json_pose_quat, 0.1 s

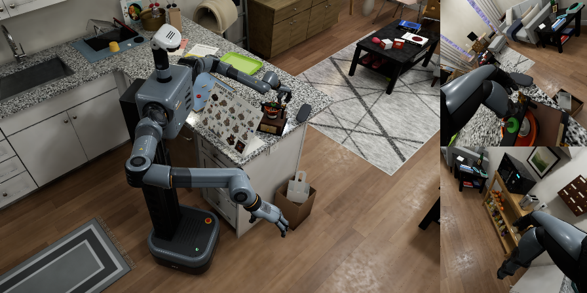R 625 -446 399, 0 0 -100, 100 7 0, 96, tips 16 -13 122, 29 106 123, 6 107 124, -18 107 121. L 529 530 205, 1 0 -100, -68 -73 0, 30, tips 17 -24 123, 26 -70 124, 6 -70 125, -13 -40 67. Base. Camera 686 -1133 1494, -23 66 -71, 95 30 -2
{"right": {"position": [0.625, -0.446, 0.399], "rotation": [0.001, -0.683, -0.730, 0.000], "gripper": 0.096, "thumb": [0.016, -0.013, 0.122], "index": [0.029, 0.106, 0.123], "middle": [0.006, 0.107, 0.124], "ring": [-0.018, 0.107, 0.121]}, "left": {"position": [0.529, 0.530, 0.205], "rotation": [0.000, -0.930, 0.368, -0.004], "gripper": 0.030, "thumb": [0.017, -0.024, 0.123], "index": [0.026, -0.070, 0.124], "middle": [0.006, -0.070, 0.125], "ring": [-0.013, -0.040, 0.067]}, "base": [0.000, 0.000, 0.000]}

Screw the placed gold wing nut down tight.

{"right": {"position": [0.628, -0.446, 0.398], "thumb": [0.017, -0.012, 0.122], "index": [0.029, 0.107, 0.123]}, "left": {"position": [0.530, 0.530, 0.203], "rotation": [0.001, -0.982, 0.190, -0.002]}}
